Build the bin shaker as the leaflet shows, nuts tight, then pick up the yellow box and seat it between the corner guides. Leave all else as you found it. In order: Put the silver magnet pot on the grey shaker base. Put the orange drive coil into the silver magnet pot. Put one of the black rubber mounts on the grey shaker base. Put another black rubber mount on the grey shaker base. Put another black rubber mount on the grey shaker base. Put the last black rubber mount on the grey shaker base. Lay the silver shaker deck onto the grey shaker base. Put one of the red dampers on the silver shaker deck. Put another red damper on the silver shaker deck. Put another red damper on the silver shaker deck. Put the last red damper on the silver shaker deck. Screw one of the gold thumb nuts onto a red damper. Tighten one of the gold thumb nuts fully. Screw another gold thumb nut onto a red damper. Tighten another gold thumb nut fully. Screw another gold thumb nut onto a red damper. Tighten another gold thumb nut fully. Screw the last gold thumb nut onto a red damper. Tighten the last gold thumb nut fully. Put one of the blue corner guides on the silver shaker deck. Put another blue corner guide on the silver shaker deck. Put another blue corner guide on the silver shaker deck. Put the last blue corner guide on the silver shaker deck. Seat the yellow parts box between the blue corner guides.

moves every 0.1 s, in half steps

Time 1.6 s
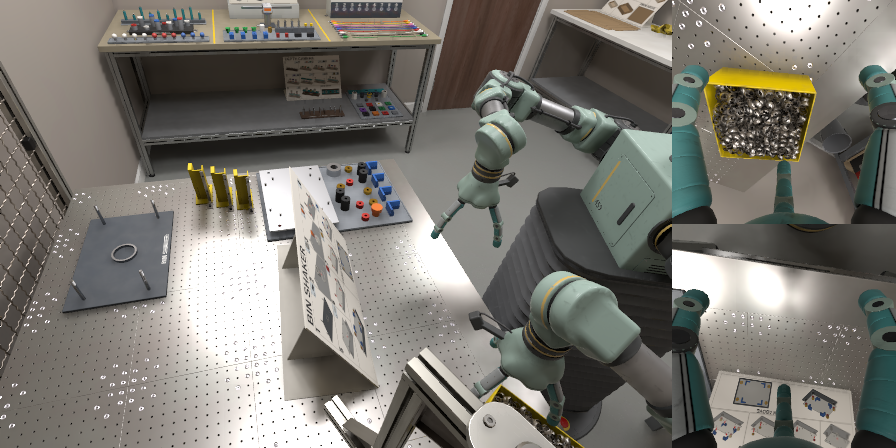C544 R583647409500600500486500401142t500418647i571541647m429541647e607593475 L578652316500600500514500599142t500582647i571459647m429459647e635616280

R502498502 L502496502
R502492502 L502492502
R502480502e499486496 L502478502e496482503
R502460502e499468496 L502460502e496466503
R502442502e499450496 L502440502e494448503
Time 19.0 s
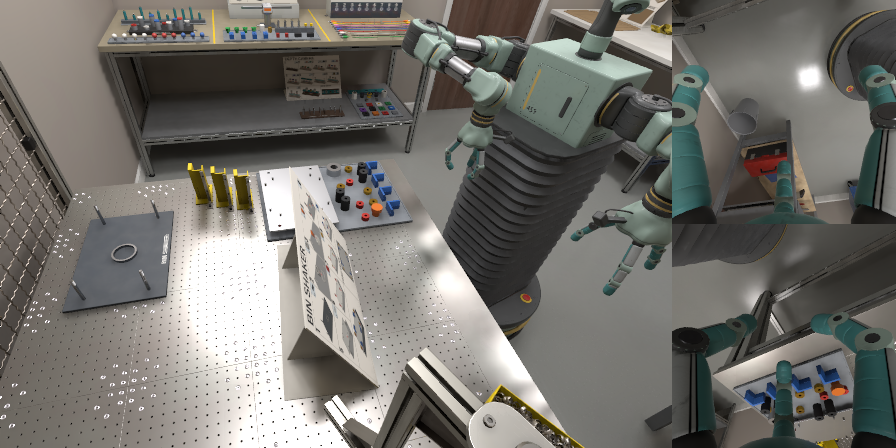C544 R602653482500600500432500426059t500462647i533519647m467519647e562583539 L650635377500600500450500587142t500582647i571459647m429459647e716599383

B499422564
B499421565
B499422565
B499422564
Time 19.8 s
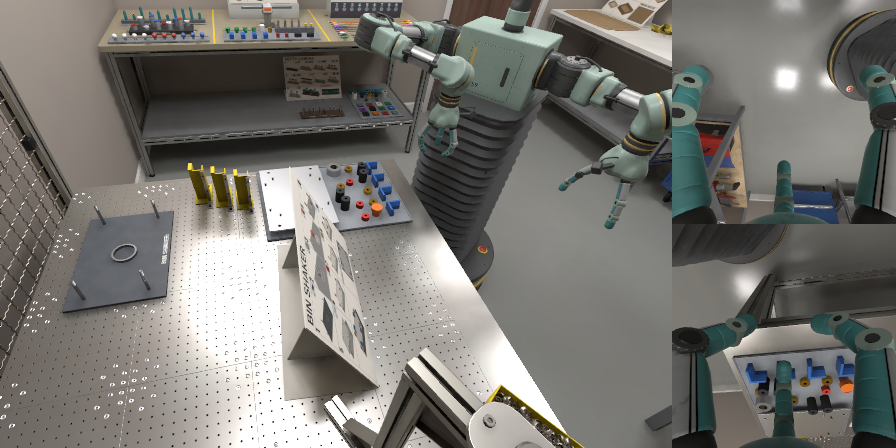C544 R585653508500600500464500407059t500462647i533519647m467519647e528583546 L668635427500600500422500563142t500582647i571459647m429459647e727599457

B498427559
B498429558
B498432556
B499434554
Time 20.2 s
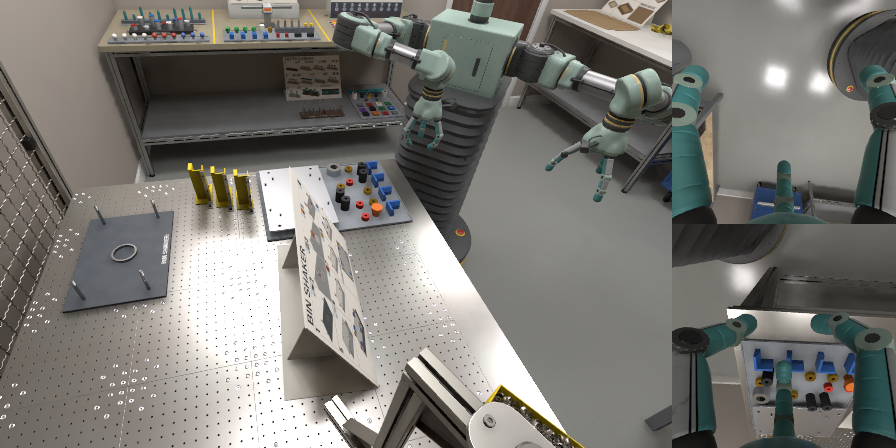C544 R576653516500600500478500402059t500462647i533519647m467519647e511583545 L670635449500600500414500550142t500582647i571459647m429459647e723599491

B499437552
B499440550
B498443547
B498446544
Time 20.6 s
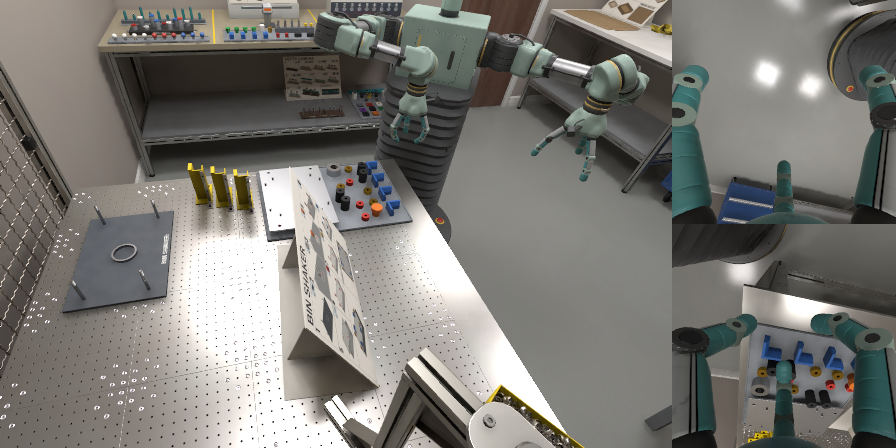C544 R564654523500600500495500400059t500462647i533519647m467519647e498583541 L668635472500600500406500535142t500582647i571459647m429459647e715599519

B498449541
B498453538
B498457535
B499461532
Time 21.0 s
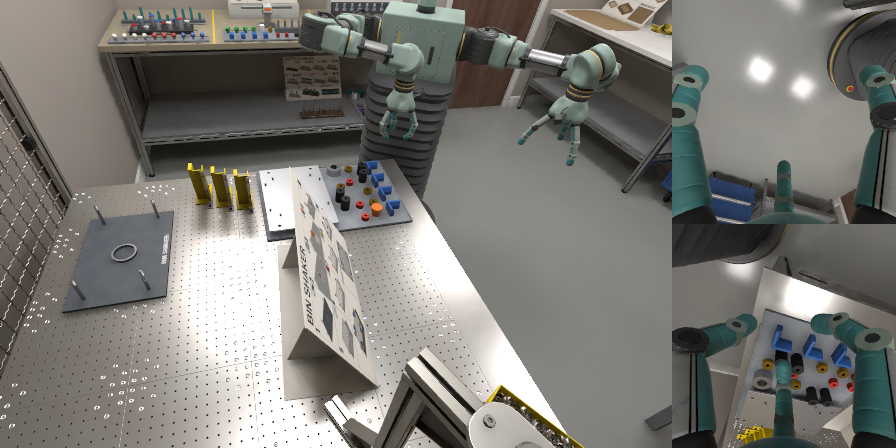C544 R555653527500600500506500400059t500462647i533519647m467519647e487583538 L664635489500600500403500524142t500582647i571459647m429459647e705599541

B499465529
B499470525
B498474521
B499478518
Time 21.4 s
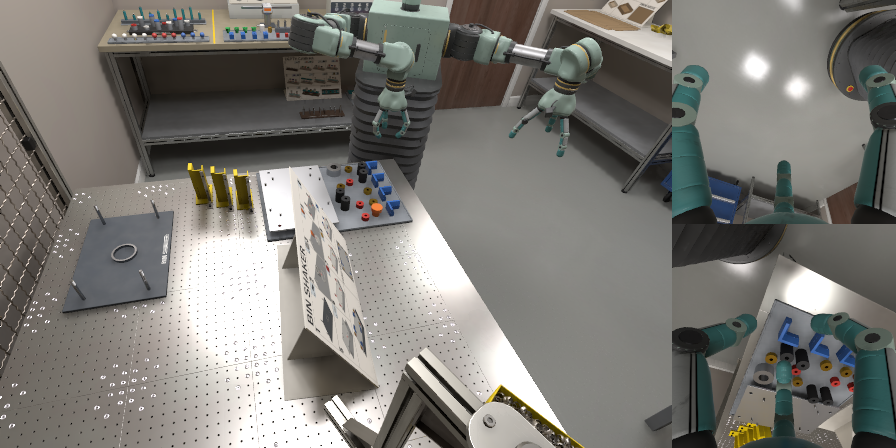C544 R549654529500600500514500401059t500462647i533519647m467519647e481583535 L661635499500600500401500517142t500582647i571459647m429459647e698599554

B499483514
B499488510
B499493506
B500496504
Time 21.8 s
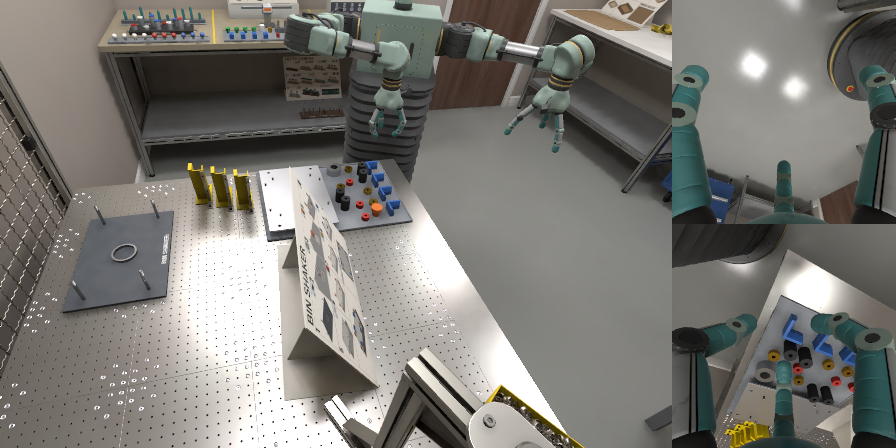C544 R547654530500600500517500401059t500462647i533519647m467519647e478583533 L659635503500600500401500514142t500582647i571459647m429459647e695599559

B500495505
B501488511
B501478520
B502468529
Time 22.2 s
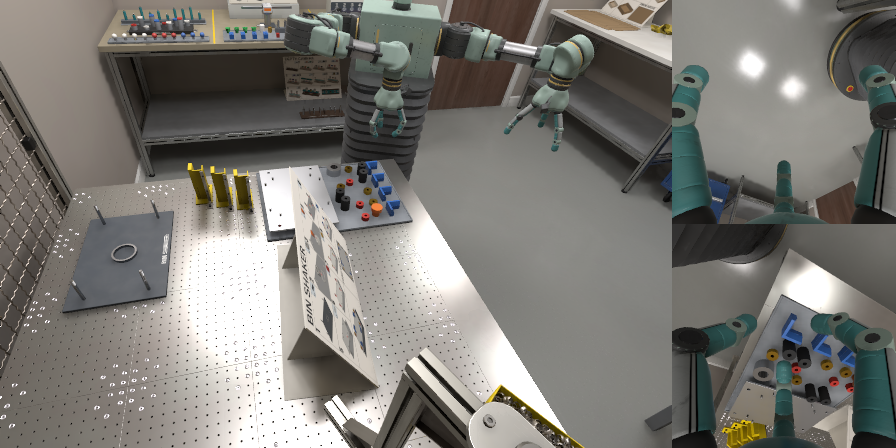C544 R546654530499600500520500402059t500462647i533519647m467519647e476583531 L660636506499600500401499510142t500582647i571459647m429459647e691599564

B502459537
B503451544
B504445550
B505439556
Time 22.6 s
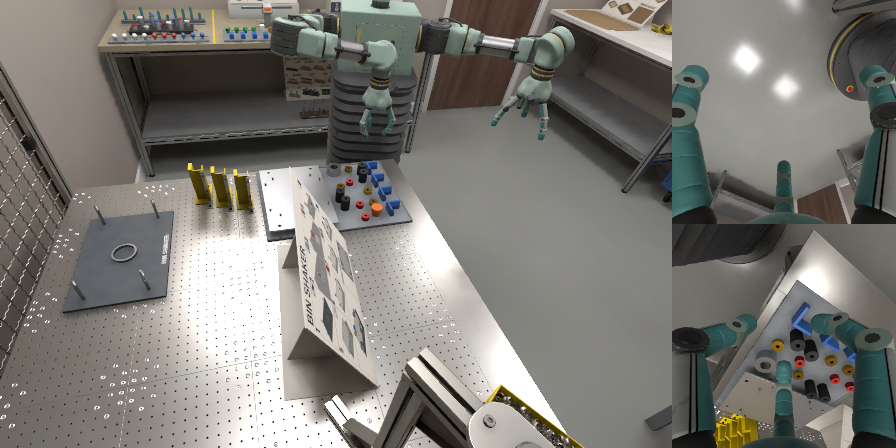C544 R538653530500600500530500405059t500462647i533519647m467519647e468583522 L653635518500600500400500500142t500582647i571459647m429459647e678599581

B505435560
B505431563
B506429565
B506428566
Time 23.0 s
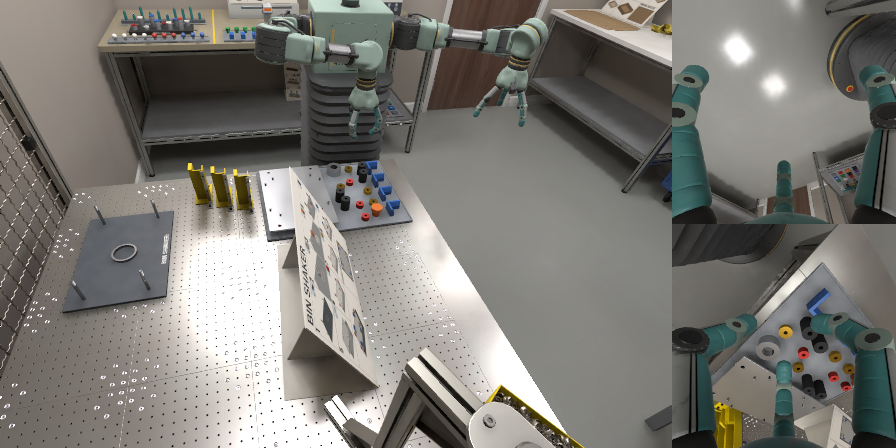C544 R527654528500600500546500411059t500462647i533519647m467519647e459583507 L642635537500600500402500483142t500582647i571459647m429459647e655599603

B506428565
B506430564
B506433561
B505438557
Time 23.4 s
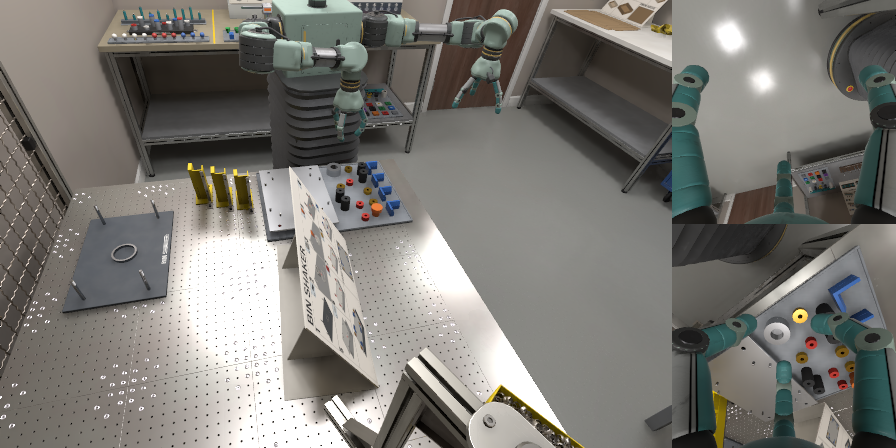C544 R515653523500600500562500422059t500462647i533519647m467519647e453583491 L626635554500600500407500464142t500582647i571459647m429459647e627599622

B505443552
B504450546
B503457539
B502466532
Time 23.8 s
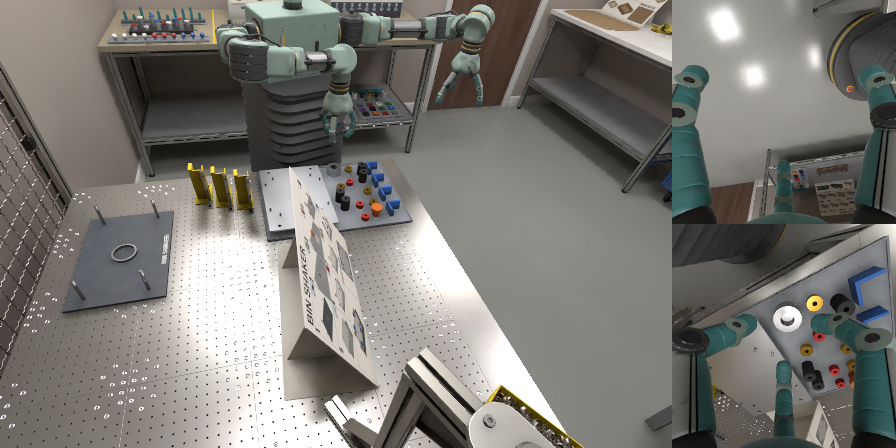C544 R507654518500600500573500432059t500462647i533519647m467519647e450583478 L612635564500600500413500451142t500582647i571459647m429459647e605599631

B501475524
B500484515
hold
hold
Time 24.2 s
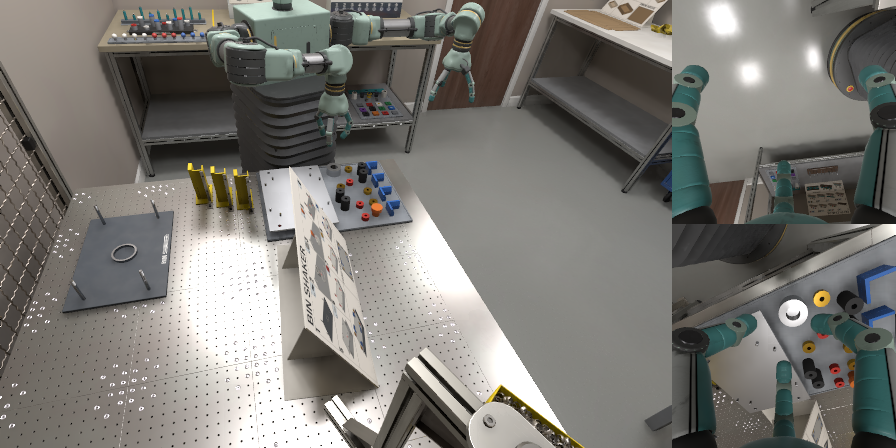C544 R503654516500600500577500436059t500462647i533519647m467519647e450583473 L606635568500600500416500446142t500582647i571459647m429459647e596599634

hold
hold
hold
hold
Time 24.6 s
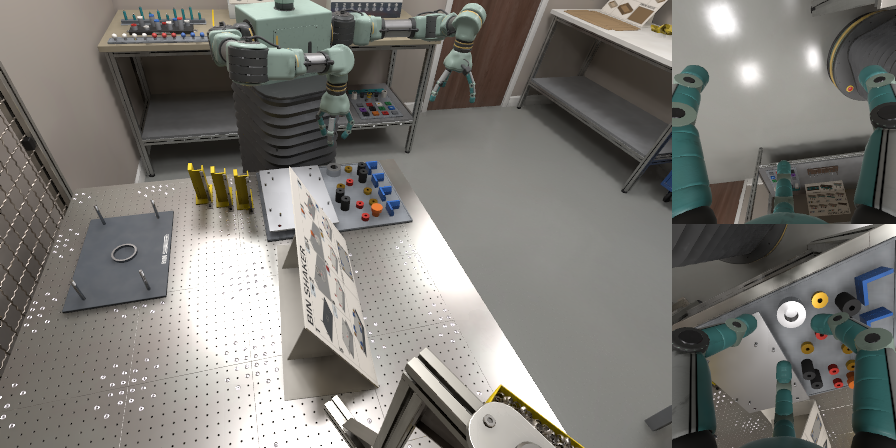C544 R504654516500600500577500436059t500462647i533519647m467519647e450583473 L607635569500600500416500446142t500582647i571459647m429459647e597599634

hold
hold
hold
R500500498500506500500
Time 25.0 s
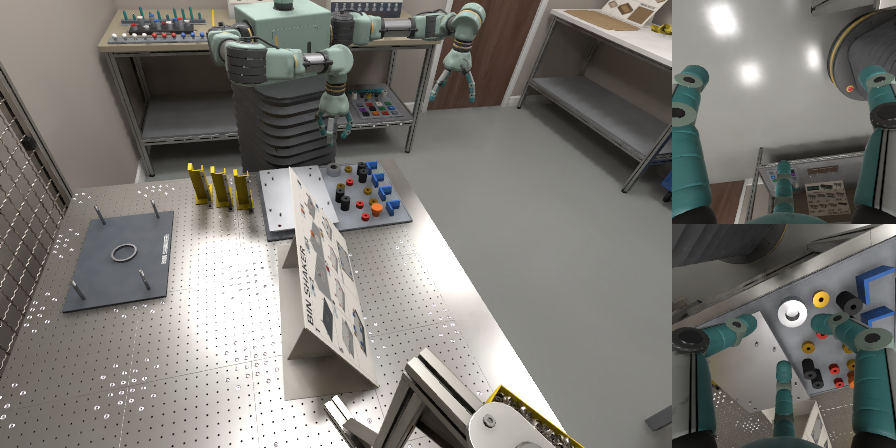C544 R504654516500600500577500436059t500462647i533519647m467519647e449583473 L607635569500600500416500446142t500582647i571459647m429459647e597599634

R499506496500514500500
R500516492500526500500
R502530489500534500500
R504540489500540500500
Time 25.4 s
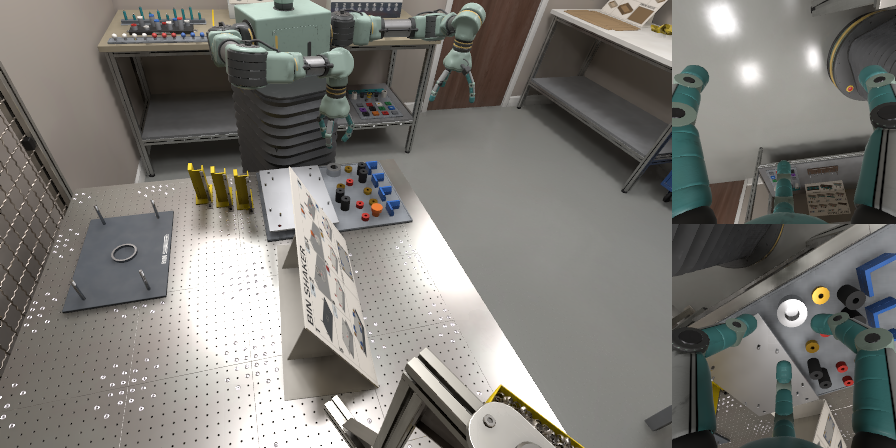C544 R504656515500600500569500428059t500462647i533519647m467519647e450585473 L607635569500600500416500446142t500582647i571459647m429459647e597599634

R506550489500542498500
R506554489500542498500
R504558491500542498500
R504554491500540500500 L496496501
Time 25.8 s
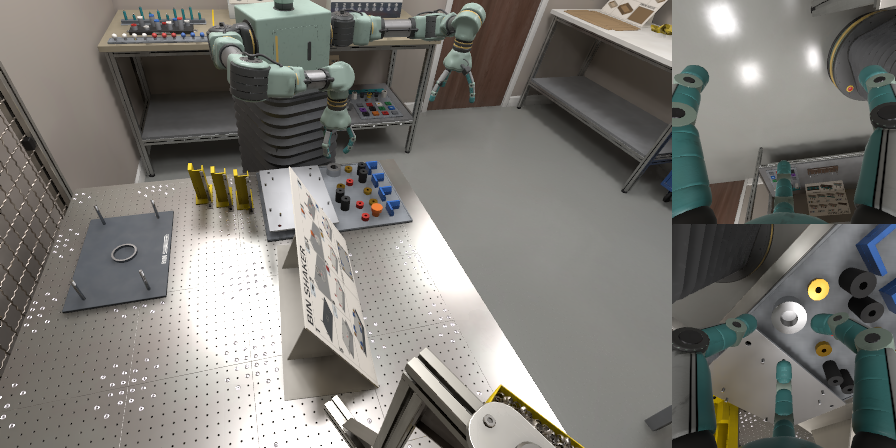C544 R506664513500600500552500415059t500462647i533519647m467519647e450592472 L607635569500600500416500446142t500582647i571459647m429459647e597599634

R504552491500538500500
R502540491500532500500
R501528494500524500500
R499514496500514498500
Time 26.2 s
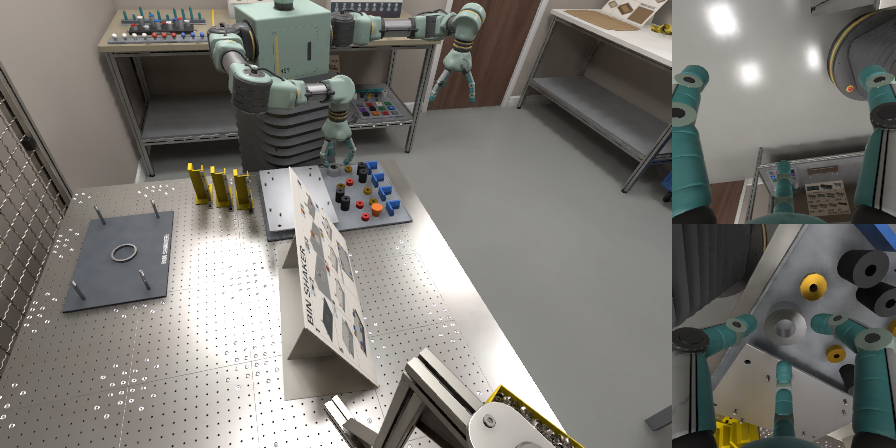C544 R507673511500600500532500405059t500462647i533519647m467519647e450599472 L607635569500600500416500446142t500582647i571459647m429459647e597599634

hold
hold
hold
R498514500
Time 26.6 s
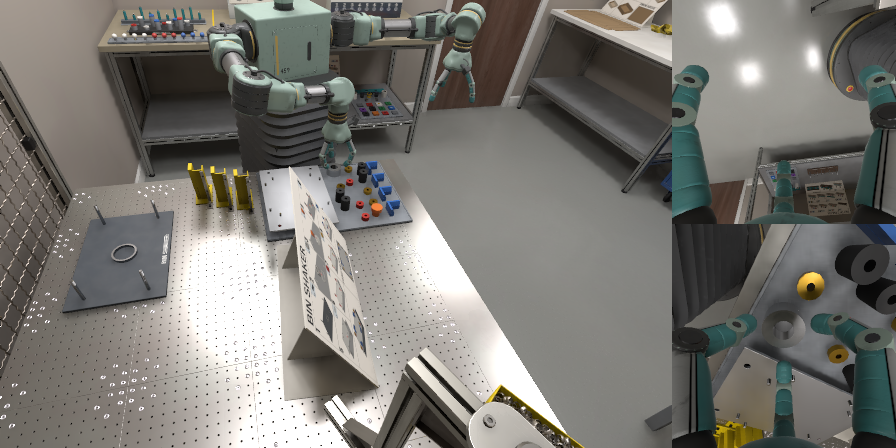C544 R507674511500600500529500404059t500462647i533519647m467519647e450600472 L607635569500600500416500446142t500582647i571459647m429459647e597599634

R496530501
R496538501
R496534501
hold
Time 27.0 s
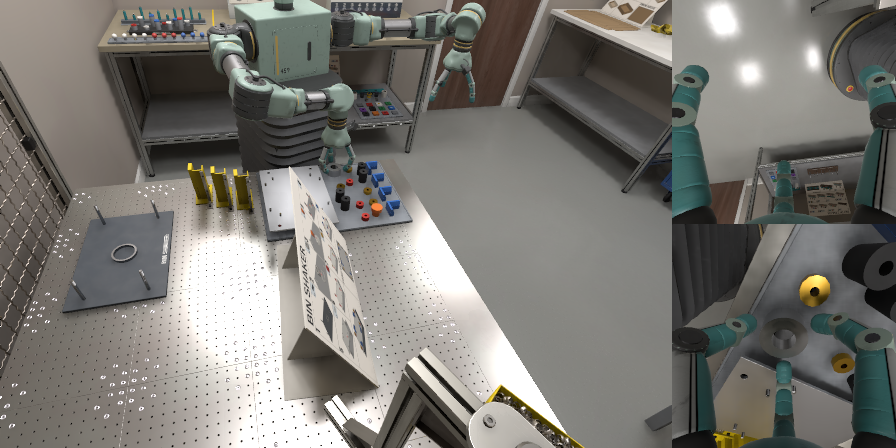C544 R507679511500600500529500404059t500462647i533519647m467519647e450604472 L607635569500600500416500446142t500582647i571459647m429459647e597599634

hold
R496500501
Rt500504500i496498500m504498500
Rt500511500i490494500m510494500
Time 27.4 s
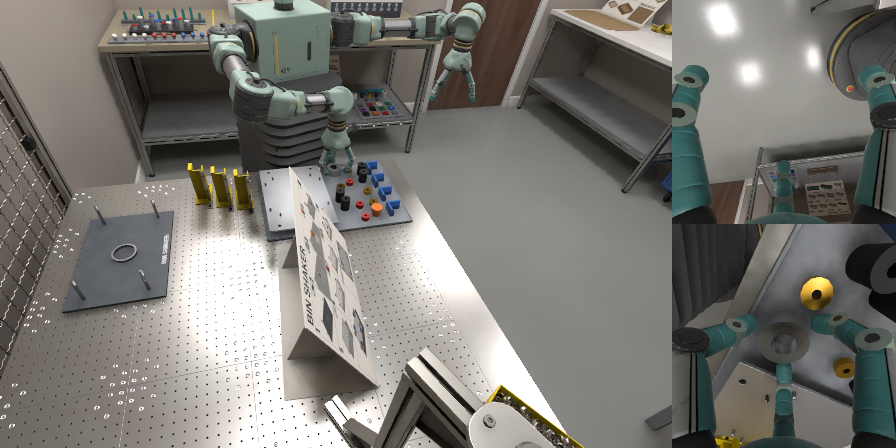C544 R507680511500600500529500404059t500462647i533519647m468519647e450604472 L607635569500600500416500446142t500582647i571459647m429459647e597599634

Rt500506499i492496498m508496498
R498498500t500502500i498499500m502499500
Rt500506498i492495497m508495497
Rt500515495i482489493m518489493
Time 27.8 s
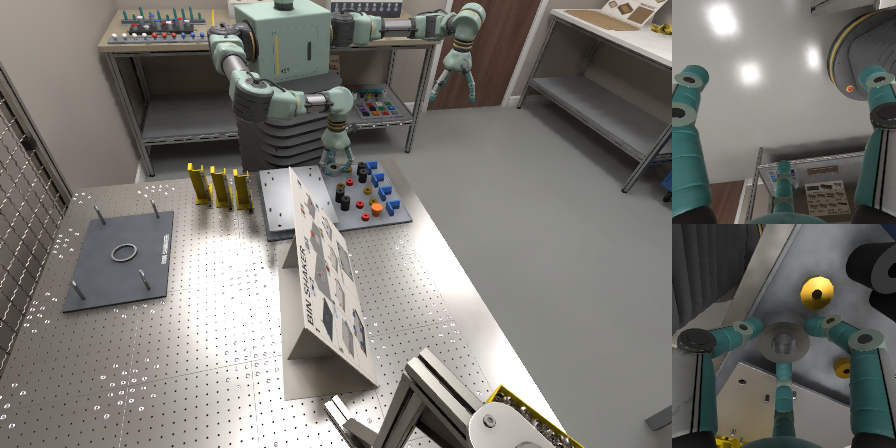C544 R507681511500600500529500404045t500469646i527515646m474515646e450605472 L607635569500600500416500446142t500582647i571459647m429459647e597599634

Rt500523491i473485486m527484486
Ri473485486m527484486
Rt500522491
Ri474484486m527485486
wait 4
R498496500
hold
hold
R498470498
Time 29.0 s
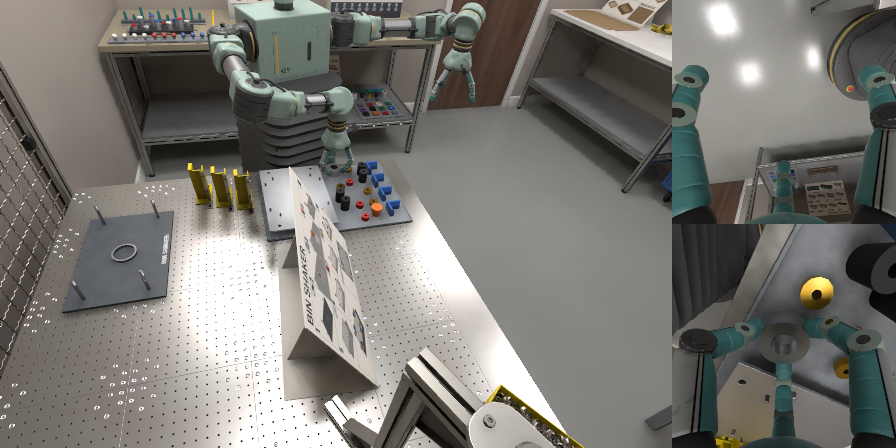C544 R507681511500600500529500404043t500471646i525515646m474515646e451605472 L607635569500600500416500446142t500582647i571459647m429459647e597599634

R495444497500502500500
R484408489500510500500
R468386480500518500500e463434489
R448378461498528500500
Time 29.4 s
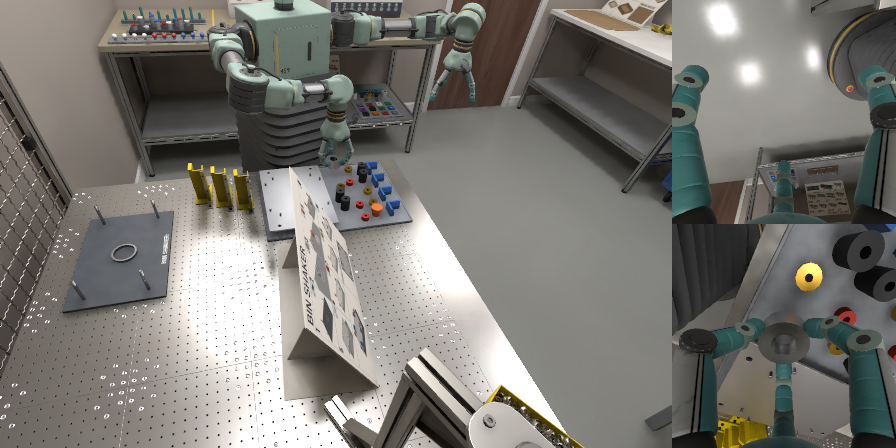C544 R505669509500600500525500403043t500471646i525515646m474515646e447597471 L607635569500600500416500446142t500582647i571459647m429459647e597599634

R429386449500536500500
R414402435500542500500
R405416429500546500500
R400428424500548500500
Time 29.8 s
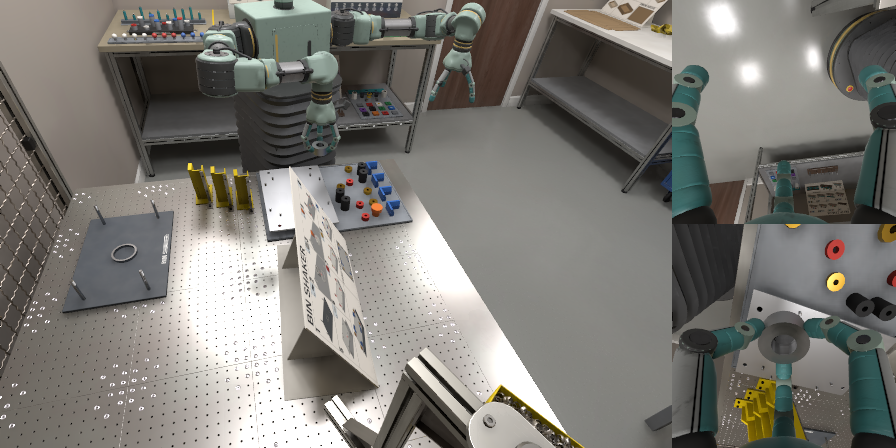C544 R492652500500600500503500400043t500471646i525515646m474515646e430587467 L607635569500600500416500446142t500582647i571459647m429459647e597599634

R395436422500550502500
R391446419500552502500
R388452418500554500500
R386460416498554500500
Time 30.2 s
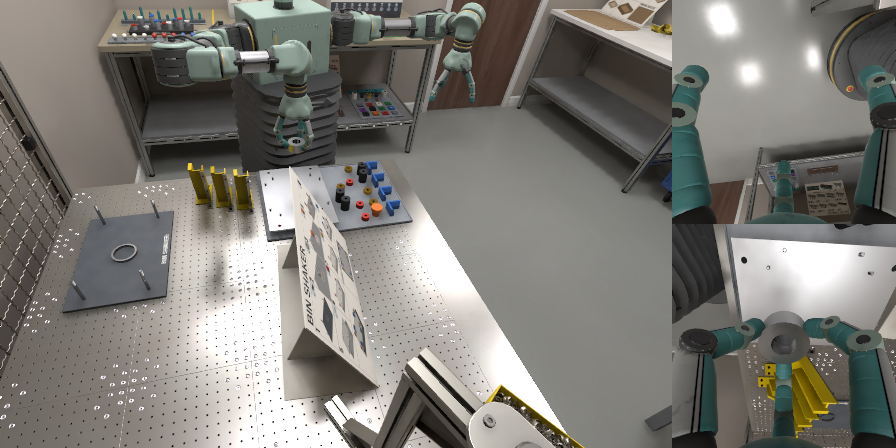C544 R475643486500600500474500404043t500471646i525515646m474515646e407582467 L607635569500600500416500446142t500582647i571459647m429459647e597599634

R386466414498554500500
R386472414498554502500
R388476414500554500500
R386480414500554500500
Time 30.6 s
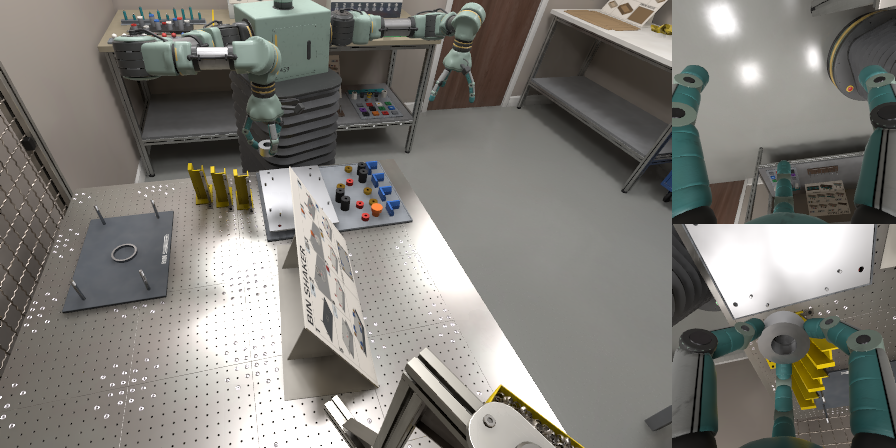C544 R458639474500600500448500414043t500471646i525515646m474515646e385582472 L607635569500600500416500446142t500582647i571459647m429459647e597599634

R385484412500554500500i475483486
R383488413498554502500
R385492412498554502500
R386496414498552502500
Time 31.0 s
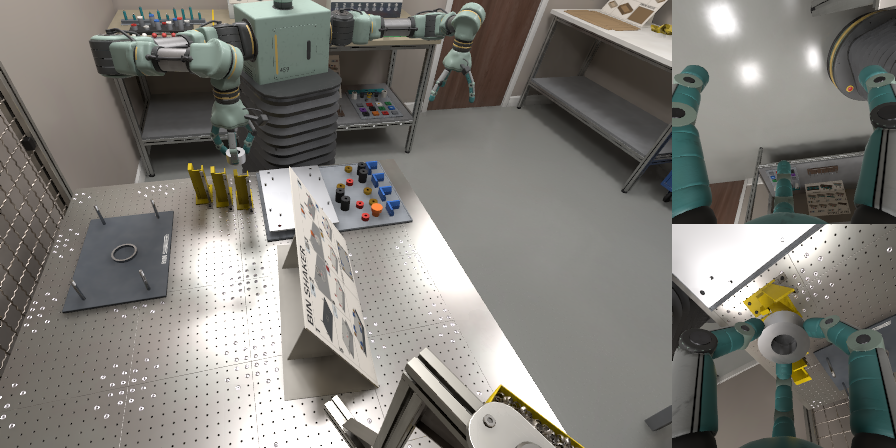C544 R436637458500600500422500438043t500470646i526515646m474515646e370585479 L606635568500600500416500446142t500582647i571459647m429459647e597599634

R386500414500554500500
R386506414498554500500
R386510414498554500500
R386514414498552500500
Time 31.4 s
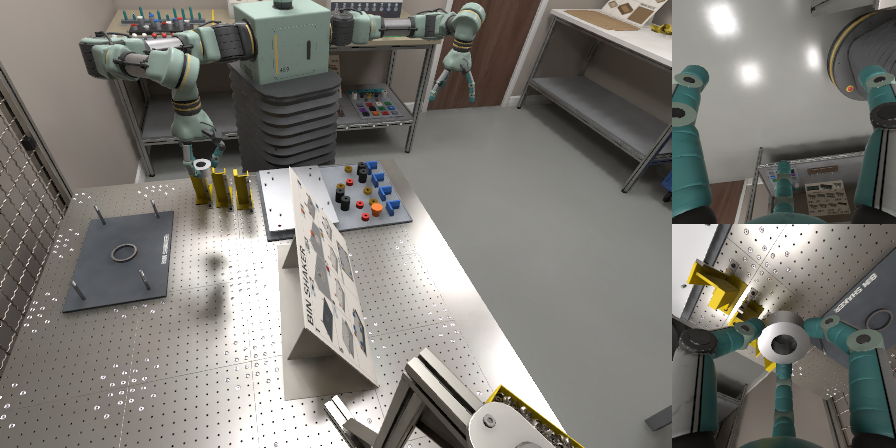C544 R417638443500600500407500465043t500470646i526515646m475515646e361588485 L606635568500600500416500446142t500582647i571459647m429459647e597599634

R388520414500552500500
R388526416498554502500
R390532417498554502500
R393542419498552502500
